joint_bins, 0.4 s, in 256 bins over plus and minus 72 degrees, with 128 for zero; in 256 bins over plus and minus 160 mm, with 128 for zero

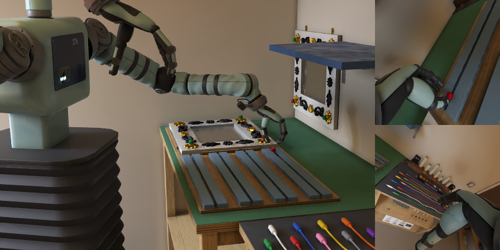R joints 30 123 -16 117 124 -64 46, 399 -395 394, 0 0 -100, 100 0 0, 81, tips 13 -10 103, 18 89 104, 3 90 105. L joints 37 46 -26 72 64 -65 31, 592 365 60, -1 0 -100, -100 4 1, 21, tips 13 -22 104, 20 -56 105, 5 -56 105. Torso joints 341. Base. Camera 638 -1148 495, -21 95 -24, 98 21 -3

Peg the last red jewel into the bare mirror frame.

127 127 129 128 128 127 128 255 128 128 128 128 128 128 128 128 128 128 127 128 126 127 129 127 66 128 128 128 128 128 128 128 128 128 128 128 128 128
